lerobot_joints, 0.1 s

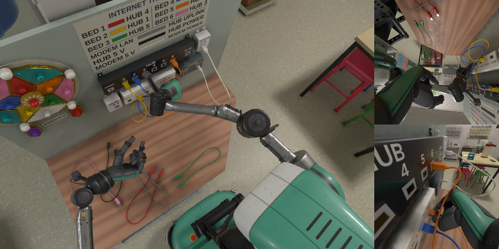R joints 112 -7 -102 46 -122 101 -31, 695 -30 228, 58 -3 -82, -1 -100 3, 0, tips 13 38 122, 15 62 126, 7 45 63, -10 43 56, -22 42 50. L joints 106 85 -84 109 -21 60 -32, 494 201 354, 52 -81 26, 38 49 79, 17, tips 15 -25 125, 15 -69 126, 6 -44 75, -10 -40 66, -22 -39 60. Torso joints 190. Base. Camera 238 261 1099, 28 -29 -92, -55 -83 9
{"right_j1.pos": 112.3, "right_j2.pos": -6.9, "right_j3.pos": -101.8, "right_j4.pos": 45.8, "right_j5.pos": -122.3, "right_j6.pos": 100.9, "right_j7.pos": -30.8, "right_grip.pos": 0, "right_thumb_x.pos": 12.7, "right_thumb_y.pos": 37.8, "right_thumb_z.pos": 122.4, "right_index_x.pos": 15.2, "right_index_y.pos": 61.6, "right_index_z.pos": 126.0, "right_middle_x.pos": 6.6, "right_middle_y.pos": 44.8, "right_middle_z.pos": 62.8, "right_ring_x.pos": -9.9, "right_ring_y.pos": 43.3, "right_ring_z.pos": 55.7, "right_little_x.pos": -22.0, "right_little_y.pos": 41.9, "right_little_z.pos": 50.4, "left_j1.pos": 106.5, "left_j2.pos": 85.3, "left_j3.pos": -84.1, "left_j4.pos": 108.7, "left_j5.pos": -20.7, "left_j6.pos": 60.3, "left_j7.pos": -32.0, "left_grip.pos": 18, "left_thumb_x.pos": 14.7, "left_thumb_y.pos": -24.6, "left_thumb_z.pos": 124.8, "left_index_x.pos": 15.3, "left_index_y.pos": -69.4, "left_index_z.pos": 125.9, "left_middle_x.pos": 6.1, "left_middle_y.pos": -44.0, "left_middle_z.pos": 74.6, "left_ring_x.pos": -9.6, "left_ring_y.pos": -40.1, "left_ring_z.pos": 65.8, "left_little_x.pos": -21.7, "left_little_y.pos": -38.6, "left_little_z.pos": 59.6, "t1.pos": 190.4, "forward.pos": 0.0, "left.pos": 0.0, "turn_left.pos": 0.0}

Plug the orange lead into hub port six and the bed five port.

{"right_j1.pos": 110.7, "right_j2.pos": -9.2, "right_j3.pos": -100.7, "right_j4.pos": 40.3, "right_j5.pos": -124.5, "right_j6.pos": 99.0, "right_j7.pos": -33.4, "right_grip.pos": 0, "right_thumb_x.pos": 20.8, "right_thumb_y.pos": 74.7, "right_thumb_z.pos": 101.0, "right_index_x.pos": 25.1, "right_index_y.pos": 16.3, "right_index_z.pos": 98.1, "right_middle_x.pos": 6.5, "right_middle_y.pos": 44.8, "right_middle_z.pos": 62.8, "right_ring_x.pos": -10.1, "right_ring_y.pos": 42.7, "right_ring_z.pos": 56.0, "right_little_x.pos": -21.4, "right_little_y.pos": 41.5, "right_little_z.pos": 50.7, "left_j1.pos": 106.2, "left_j2.pos": 84.8, "left_j3.pos": -84.3, "left_j4.pos": 108.0, "left_j5.pos": -20.7, "left_j6.pos": 60.4, "left_j7.pos": -32.3, "left_grip.pos": 18, "left_thumb_x.pos": 14.8, "left_thumb_y.pos": -24.3, "left_thumb_z.pos": 124.8, "left_index_x.pos": 15.2, "left_index_y.pos": -69.7, "left_index_z.pos": 125.9, "left_middle_x.pos": 6.0, "left_middle_y.pos": -43.9, "left_middle_z.pos": 74.6, "left_ring_x.pos": -9.6, "left_ring_y.pos": -40.0, "left_ring_z.pos": 65.8, "left_little_x.pos": -21.5, "left_little_y.pos": -38.6, "left_little_z.pos": 59.6, "t1.pos": 191.1, "forward.pos": 0.0, "left.pos": 0.0, "turn_left.pos": 0.0}
